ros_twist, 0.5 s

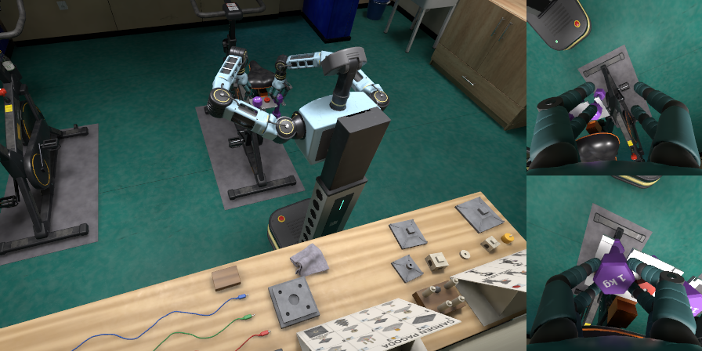R 554 0 87, 3 0 -100, -29 96 -1, 33, tips 19 -25 131, 19 24 130, -19 24 131, -19 -24 130. L 478 268 228, 2 -1 -100, 54 84 0, 51, tips 19 34 131, 19 -33 131, -19 -33 131, -19 33 131. Base. Camera -734 728 1206, 55 -29 -78, -41 -91 4

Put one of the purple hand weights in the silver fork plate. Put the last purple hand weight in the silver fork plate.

right_twist: {linear: {x: -0.007, y: -0.004, z: 0.070}, angular: {x: 0.00, y: 0.00, z: 0.00}}
right_gripper: {position: 0.052}
right_thumb: {thumb_x: 0.000, thumb_y: -0.019, thumb_z: 0.001}
right_index: {index_x: 0.000, index_y: 0.022, index_z: 0.001}
right_middle: {middle_x: 0.000, middle_y: 0.020, middle_z: 0.001}
right_ring: {ring_x: 0.000, ring_y: -0.019, ring_z: 0.000}
left_twist: {linear: {x: 0.001, y: 0.000, z: -0.001}, angular: {x: 0.00, y: 0.00, z: 0.00}}
left_gripper: {position: 0.050}
left_thumb: {thumb_x: 0.000, thumb_y: 0.000, thumb_z: 0.000}
left_index: {index_x: 0.000, index_y: 0.000, index_z: 0.000}
left_middle: {middle_x: 0.000, middle_y: 0.000, middle_z: 0.000}
left_ring: {ring_x: 0.000, ring_y: 0.000, ring_z: 0.000}
cmd_vel: {linear: {x: 0.000, y: 0.000}, angular: {z: 0.000}}
